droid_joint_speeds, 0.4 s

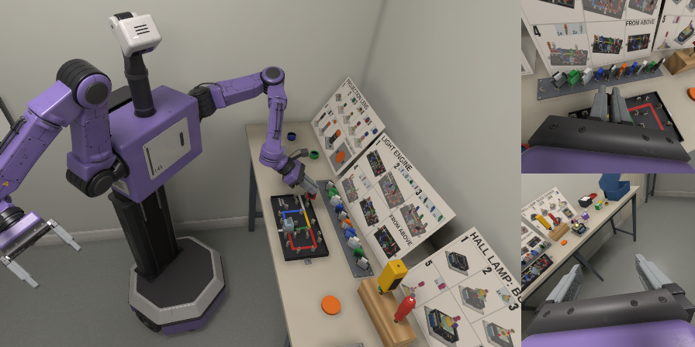R joints 170 -15 -96 144 99 -98 89, 245 -473 326, 87 2 -50, -4 -99 -11, 94. L joints 110 56 56 124 8 86 77, 570 255 137, 77 25 -59, 31 -95 0, 11. Torso joints 770. Base. Camera 817 -581 1000, -36 63 -69, 85 53 5

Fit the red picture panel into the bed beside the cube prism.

[0.00, 0.00, 0.00, 0.00, 0.00, 0.00, 0.00, 0.00, -0.12, -1.09, 0.19, -0.61, 0.24, 0.86, 0.25, 1.00, 0.000, 0.000, 0.000, 0.000]
